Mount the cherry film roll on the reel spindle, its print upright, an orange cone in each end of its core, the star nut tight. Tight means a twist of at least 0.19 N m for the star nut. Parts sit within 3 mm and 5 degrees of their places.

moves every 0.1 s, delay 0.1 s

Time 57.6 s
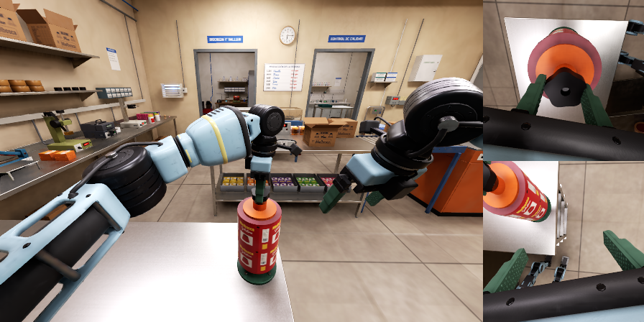C524 R555558325488593534597503525110e622517259 L513574357500600500479500402050e451537315

L500501501500500500540
L500500500500500500540
L500500499500500500539
hold
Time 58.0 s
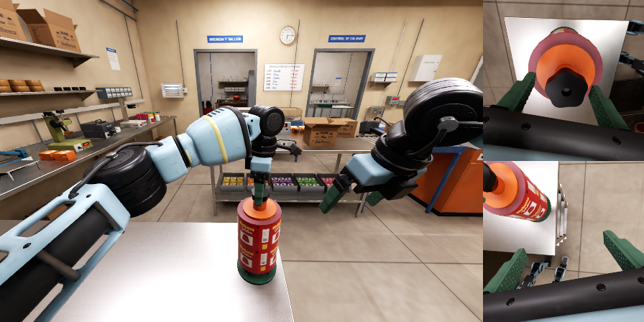C524 R555558325488593534597504525110e622517259 L513574357500600500479500402085e451537315

L500500500
hold
hold
L498499493
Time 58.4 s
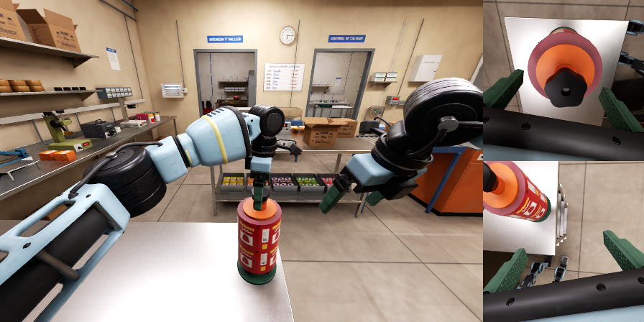C524 R555558325488593534597504525110e622517259 L513574357500600500479500402110e451537315

L495498479
L502498472
L518499473
L522500472500500500500e507492497
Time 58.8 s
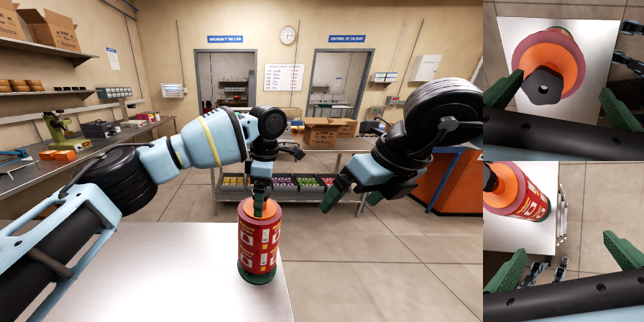C524 R555558325488593534597503525110e622517259 L514574349500600501479501402110e447537316

L509500459e491487498
L485500464e473493501
L468500479e464499502
L461501499
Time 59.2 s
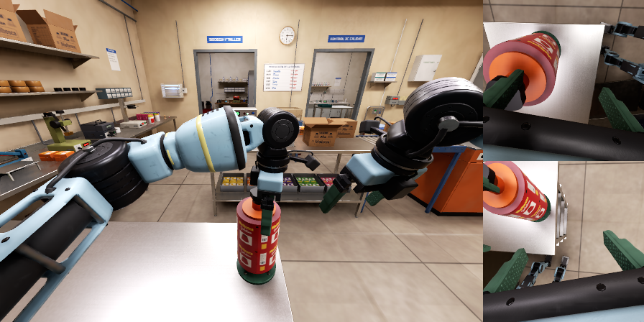C524 R555558325488593534597504525110e622517259 L514574335500600501478501402110e443534316

L461501516
L475501527
L494501537
L514501534
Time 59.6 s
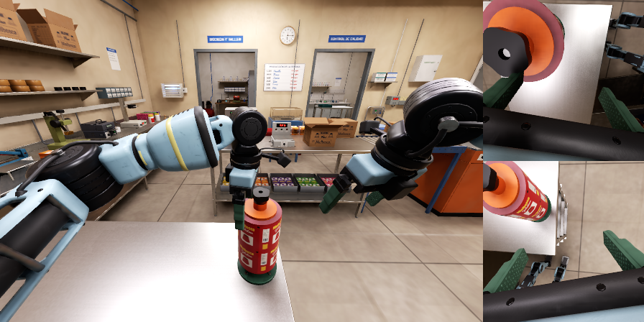C524 R555558325488593534597503525110e622517259 L501574341500600500479500402110e431536316

L530500521
L538500503
L538500486e531495496
R500500499 L526500473e513495497
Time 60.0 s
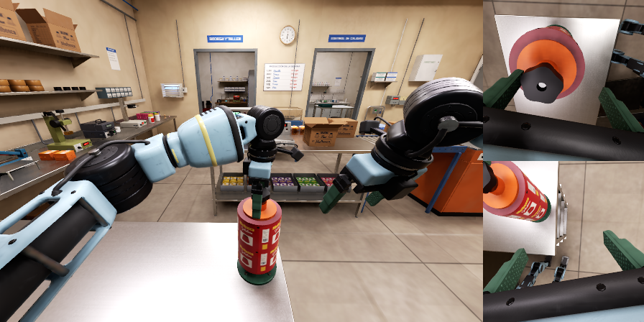C524 R555558325488593534597503525110e622517259 L513574348500600499479499402110e444536316

L507500464e492498500
L486500467
L469500480
L461501497
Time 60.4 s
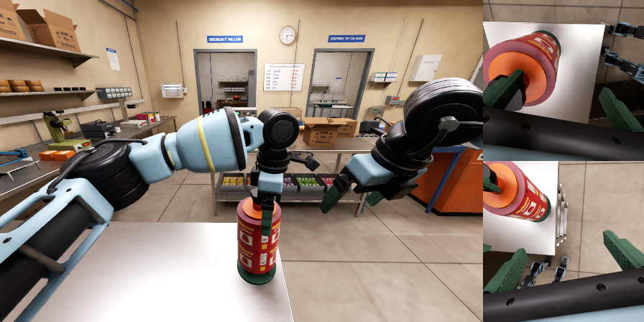C524 R555558325488593534597504525110e622517259 L514574335500600500478500402110e443534316

L460500515500499500500
L474500527
L493500538
L514501534e525497500
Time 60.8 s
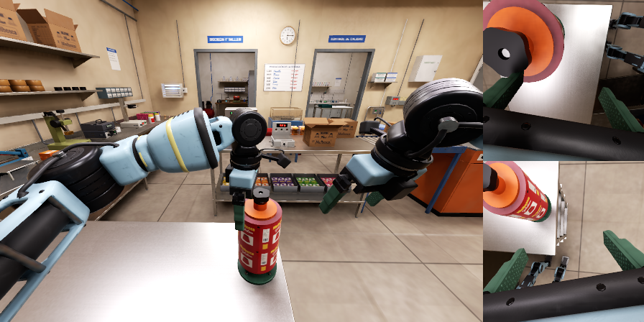C524 R555558325488593534597503525110e622517259 L501574342501600500479500402110e431537316

L531501520e537495498
L539500502
L538500486
L525500474
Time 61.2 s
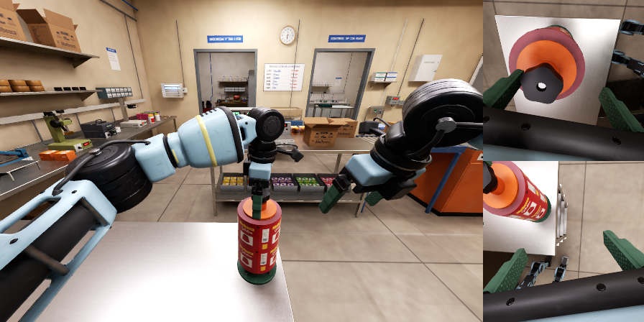C524 R555558326488593534597504525110e622517259 L514575348500600500479500402110e444536316

L507500464
L486500467
L469500480e464499502
L461500497e462499501
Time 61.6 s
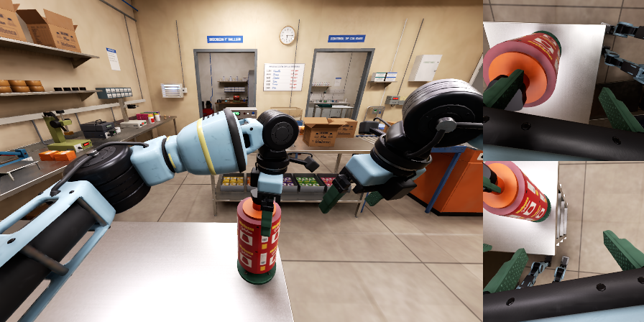C524 R555558326488593534597504525110e622517259 L514575335501600501478501402110e443536316

L460500515
L474500527
L493501538
L514501534
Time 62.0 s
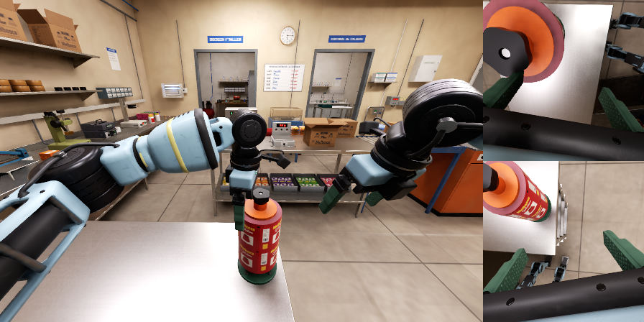C524 R555558326488593534597503525110e622517259 L501575342501600500479500402110e431537316

L531501519
L539500502
L538500486e532495496
L525500474
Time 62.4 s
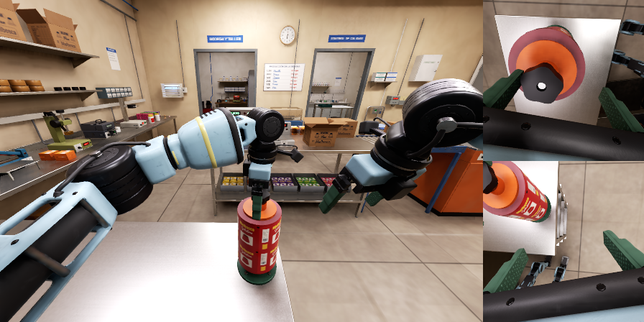C524 R555558326488593534597503525110e622517259 L512575349500600500479500402110e444537316

L507500464
L486500466
L469500480
L462500498
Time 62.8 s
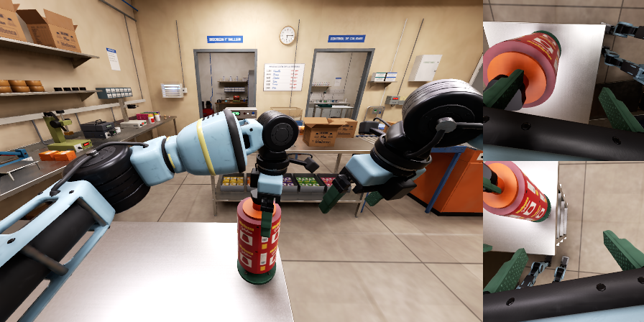C524 R555558326488593534597504525110e622517259 L514575335500600500478501402110e443536316

L461500515e466501500
L474501527e482499499
L493501538
L514500534
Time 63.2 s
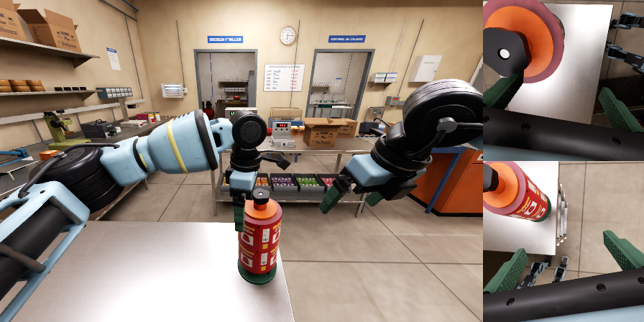C524 R555558326488593534597503525110e622517259 L501575342501600500479500402110e431537316

L531501520
L533501515
L523501520
L510501520
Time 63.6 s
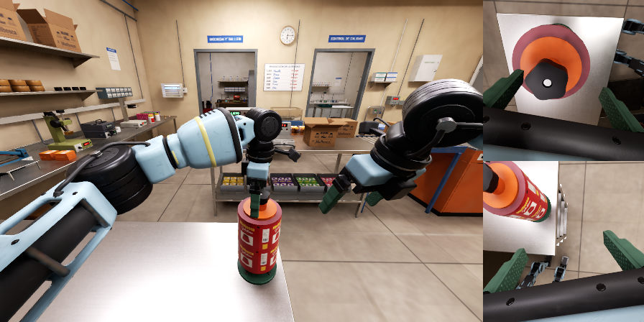C524 R555558326488593534597503525110e622517259 L512575352500600500479500402110e444537316

L502501511
hold
hold
hold
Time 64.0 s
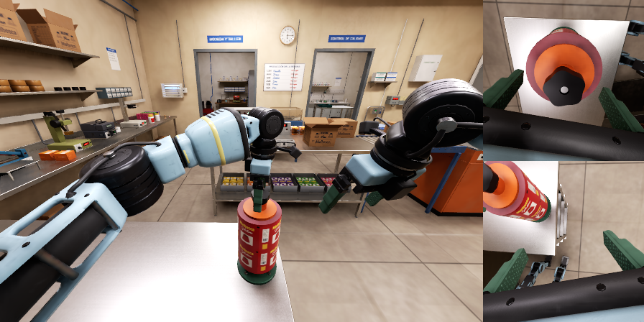C524 R555558326488593534597503525110e622517259 L513576356500600500479500402110e450537315

L501500501500496500460
L500500503500493500460
L500501502500495500460
L500500500500498500460
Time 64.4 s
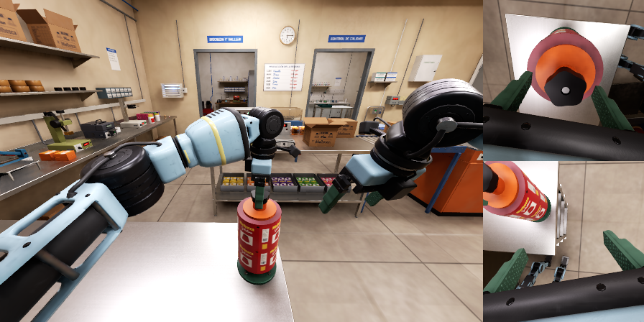C524 R555558326488593534597504525110e622517259 L513575357500600500484500401087e450537315

L500500500500500500460
L500500500500500500460
L500500501500500500490
L500500501500500500490
L500500501500503500490
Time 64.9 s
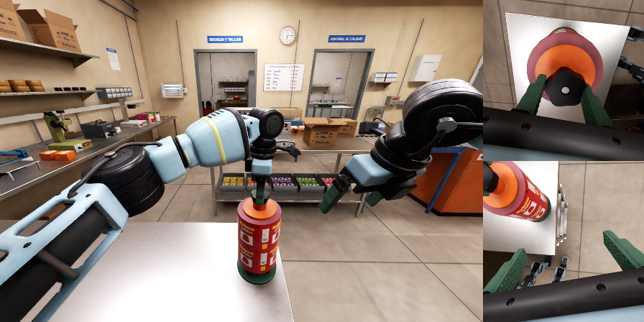C524 R555558326488593534597503525110e622517259 L513576357500600500486500401050e450537316

L500500501500505500500
L500500501500504500500
L500500501500503500500
hold
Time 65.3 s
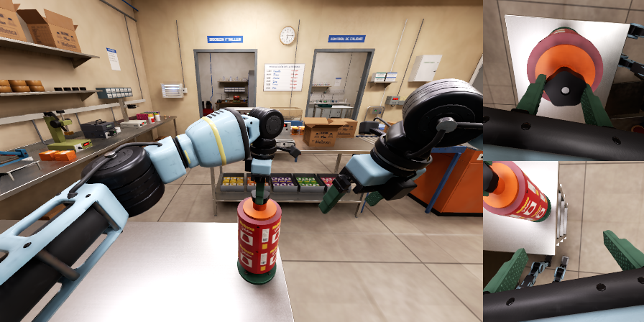C524 R555558326488593534597504525110e622517259 L513576357500600500483500402050e450537316

hold
hold
hold
L500500501500501500525
hold
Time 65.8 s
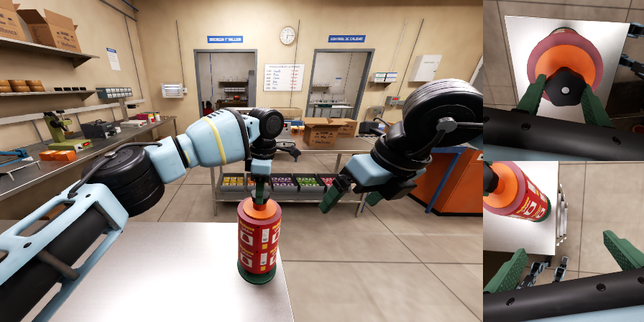C524 R555558326488593534597503525110e622517259 L513576357500600500482500402050e450537316

hold
hold
L500493499
L500481499
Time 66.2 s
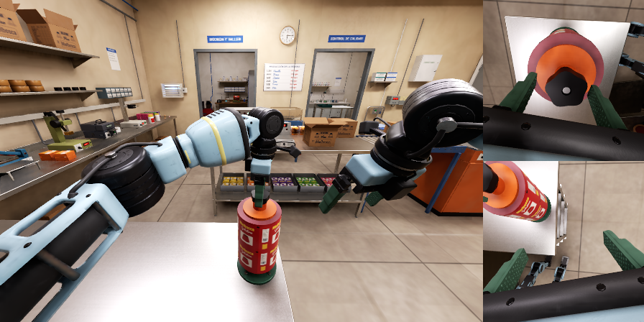C524 R555558326488593534597504525110e622517259 L513575357500600500481500402075e450537315

L491472498500500500535e495483497
L476470494e477481498
L459477491e456481499
L445487488e439481495
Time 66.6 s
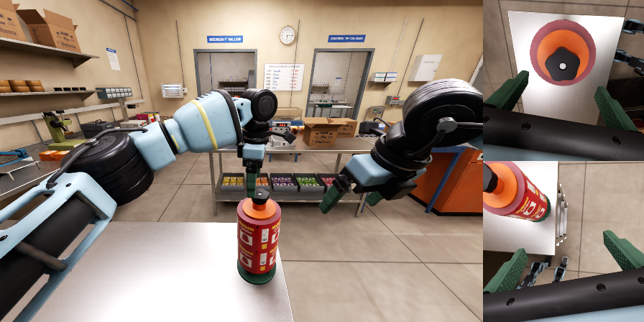C524 R555558326488593534597504525110e622517259 L506564355500600501481501402103e446531315

L440496487e436489493
L444496487e442495490
L455499489
L468498492
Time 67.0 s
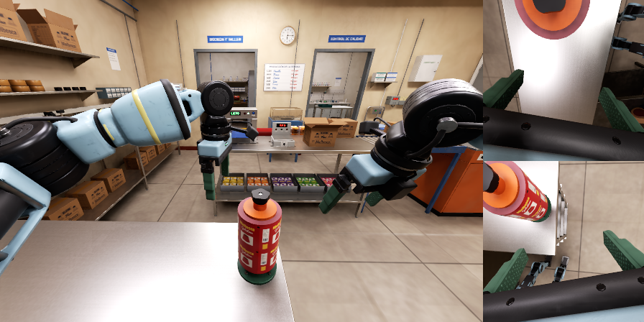C524 R555558326488593534597504525110e622517259 L482561350500600501481501402110e421525311

L481499495
L492500498
hold
L500500500
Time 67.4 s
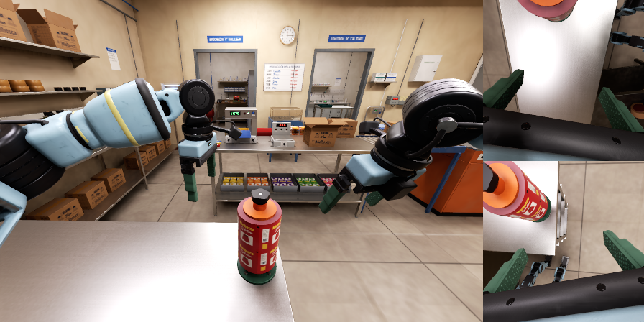C524 R555558326488593534597504525110e622517259 L474561348500600500481500402110e411526309

hold
hold
hold
hold
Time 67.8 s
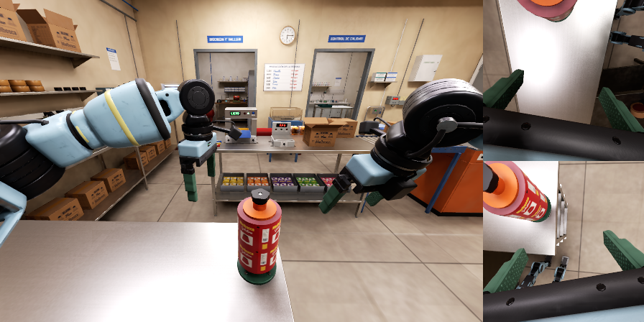C524 R555558326488593534597504525110e622517259 L474561348500600500481500402110e411526309

hold
hold
hold
hold
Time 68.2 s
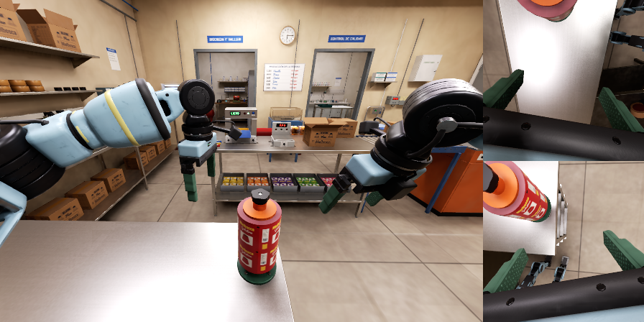C524 R555558326488593534597504525110e622517259 L474561348500600500481500402110e411526309

done
